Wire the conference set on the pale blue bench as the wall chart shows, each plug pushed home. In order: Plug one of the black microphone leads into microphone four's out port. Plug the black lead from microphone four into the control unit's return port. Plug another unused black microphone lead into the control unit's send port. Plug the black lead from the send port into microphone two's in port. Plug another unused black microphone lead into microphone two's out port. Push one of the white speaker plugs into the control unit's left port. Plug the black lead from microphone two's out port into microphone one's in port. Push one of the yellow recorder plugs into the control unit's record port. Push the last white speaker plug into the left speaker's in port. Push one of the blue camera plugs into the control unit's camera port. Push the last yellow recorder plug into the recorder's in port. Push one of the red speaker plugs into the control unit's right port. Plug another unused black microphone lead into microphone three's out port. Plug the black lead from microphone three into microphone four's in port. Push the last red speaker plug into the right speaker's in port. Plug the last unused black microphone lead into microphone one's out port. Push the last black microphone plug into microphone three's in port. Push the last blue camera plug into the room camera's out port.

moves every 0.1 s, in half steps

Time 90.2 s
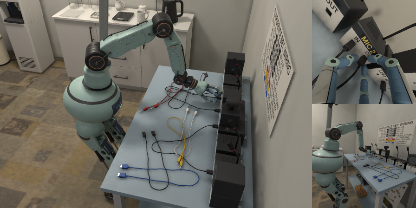C539 R593743573589542481497463407029t500476646i518510645m480512646e508635578

R494496502
R488494504t500496500i506503501m495502500
R479488505m496502500
R472484505t500495500i505503500m495503500
R462478498500494500500t500496500
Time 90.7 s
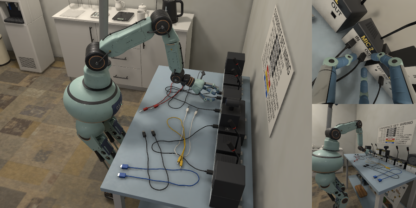C539 R587740575589542481498463407042t500471646i525514646m475515646e507632578

R456476487500486500500i503502500
R457478474500476503500
R459484463499468506500m499500500
R462490461499464506500
R468492462498464504500
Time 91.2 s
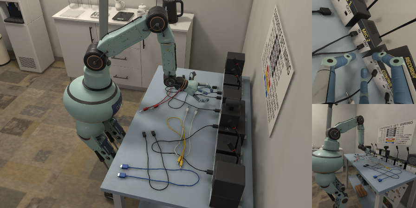C539 R576736567589545504523462411046t500469646i527515646m473515646e503623565

R473494463498464504500
R474496464499462506500
R477498465498462504500
R479498464498462504500
R480498465496462505500
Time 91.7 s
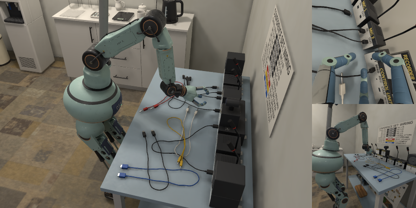C539 R569735558581548533553461425046t500469646i527515646m473515646e498620547

R482498464495462503500
R482500464497462502500
R480500462497462502500
R479500461495460503500
R480500458495458503500
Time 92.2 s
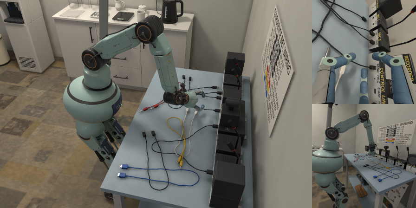C539 R563734549563552557577460451046t500469646i527515646m473515646e494621533

R476500453494456502500
R472502451494456502500
R471504449494458502500
R472510451494462502500
R476514460496474501500
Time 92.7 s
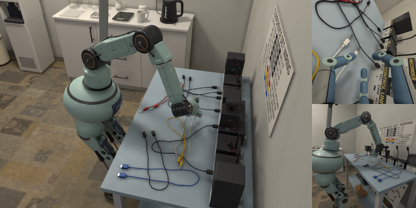C539 R555736536538557573590459485046t500469646i527515646m473515646e493628522

R479516471498484501500
R487516482500492500500
R497516495
R498512501
R501506502
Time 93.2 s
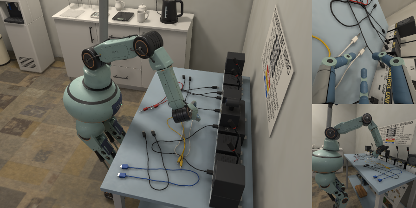C539 R553740533534557575591459490046t500469646i527515646m473515646e493632519

R500502500
hold
hold
hold
R508500514t500502500i498499500m503499500
R515502531t500506499i492496498m508496498
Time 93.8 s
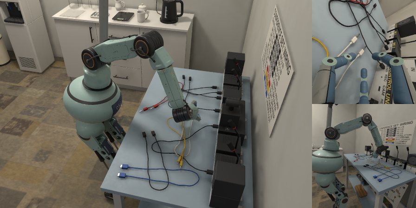C539 R554740535534557575591459490044t500470646i526515646m474515646e493633519

R521506544500498500500t500504500i496498500m504498500
R524510547t500504500i497498500m503498500
R521524539500498500500t500503501i498499501m502498501
R513538525t500504501i497498501m503498501
R505540511t500504500i497498500m504498500
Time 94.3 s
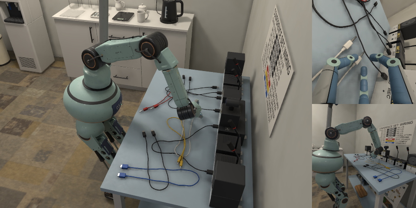C539 R558746545533557575591459491031t500476647i520512647m480512647e499636524

R502532503m502499500
R500522500t500505498i494496497m506496497
R500512500t500502500i498499500m502499500
R500512500t500505498i494497497m506496497
R500514500t500509496i489494495m512493494
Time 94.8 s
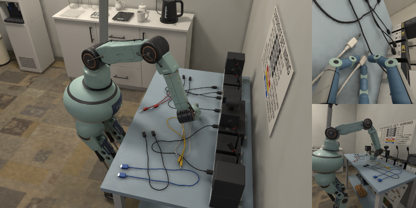C539 R559752545533557575591459491018t500483645i515509645m486508645e500641523

R500510500t500502500i498499500m502499500
Rt500502500i497498499m503497499
R500504500t500504499i496497498m507493496
Rt500508496i489494493m513489491
Ri490494494
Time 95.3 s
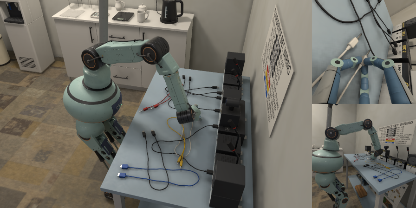C539 R558752545533557575591459491007t500486644i506504640m489509644e500642523

Rt500509496i492496496m513488492
Ri494496497
Rt500509496
Ri493496496m513488491
R500504497t500509496i494497497m512488491
R494498485498502501500t500508497m511488492
R486490470498508501500t500507497i495498498m509489493
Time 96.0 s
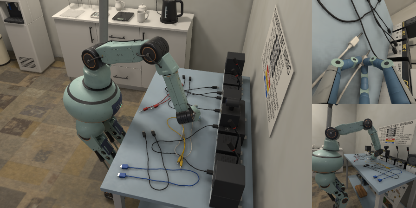C539 R557752543534557575591459490007t500486645i505503641m489508645e500642523

R482476461500520500500t500506497i497499498m508489493
R480464462502534499500t500502499i504503503m503493497
R486452478503544498500i506504503m501494498
R493446497502550499500t500504499i505503503m503493498
R502456516502550499500t500505498i501500500m503493497
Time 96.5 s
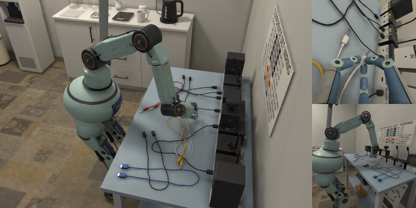C539 R555740537560556558580459457011t500484646i509506643m487507645e492627522

R508472531502546499500i498498499m505494497
R510484537500542497500t500507497i496498498m506493496
R511492536500538497500i497498499
R513496535502538499500
R511498536502538499500t500507497i498499499m507492495
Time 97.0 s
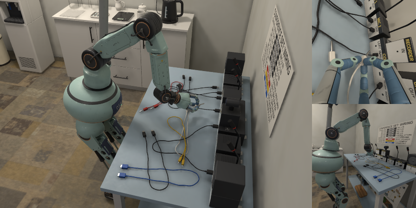C539 R558737546578554532557459429008t500485645i506503642m488507645e493618535

R514500537500538497500m507491495
R516504536499538498500t500509496i497498498m509490494
R519504533499536498500t500511495i495497497m512489492
R523506533500536497500t500512494i494496496m514488491
R529510531500538497500t500514493i492496495m516486489
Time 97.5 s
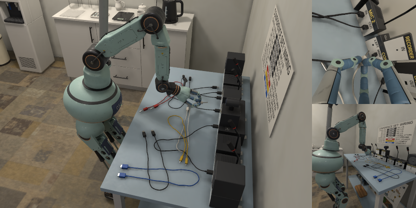C539 R564738554585553504530458414006t500486645i504502641m489507645e498618552

R536510526498538497500t500515492i491495494m517485487
R540512518498536497500
R541514513499530498500
R539514506499520498500
R534512500499514498500
